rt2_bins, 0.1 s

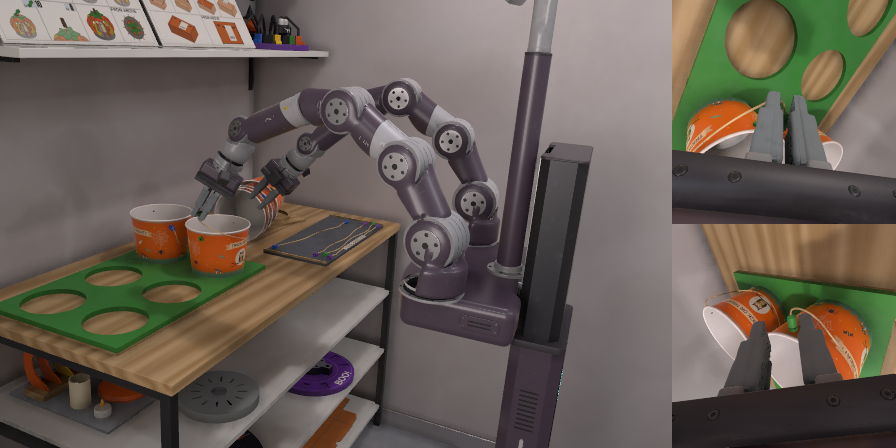R 644 -123 186, 65 11 -75, -76 2 -65, 28. L 635 159 218, 45 17 -88, 83 30 48, 10. Base. Camera -197 1320 628, 37 -88 -29, -91 -40 6

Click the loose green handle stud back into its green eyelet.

0 128 128 128 128 128 128 179 128 126 126 126 124 121 255 128 128 128
